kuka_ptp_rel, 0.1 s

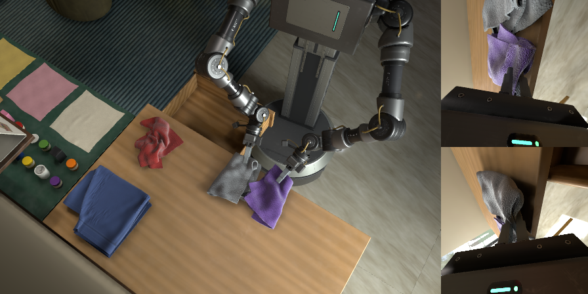R joints 70 7 -140 89 0 -67 47, 558 -69 843, 80 12 -59, -59 -5 -80, 9. L joints 61 23 -126 87 20 -45 4, 580 97 843, 74 -31 -60, -57 20 -80, 9. Torso joints 878. Base. Camera 1282 212 2482, -40 -22 -89, -44 90 -3

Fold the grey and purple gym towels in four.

R: PTP_REL {A1 -1.25, A2 3.08, A3 -0.05, A4 0.26, A5 9.99, A6 3.73, A7 -12.17}
R: GRIP(5.2)
L: PTP_REL {A1 -0.06, A2 1.59, A3 0.12, A4 -0.69, A5 0.22, A6 5.10, A7 -1.91}
L: GRIP(4.3)
